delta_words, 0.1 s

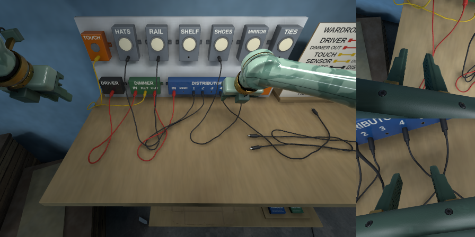R 193 360 466, -1 83 56, 100 2 -1, 46. L -319 266 349, -1 85 52, 100 1 0, 27. Base. Head 0 45. Camera 469, 0 71 71, 100 0 0

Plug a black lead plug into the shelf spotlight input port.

R right 21 up 5 near 61 tipnear 1 cw 1 L right 0 tipaway 0
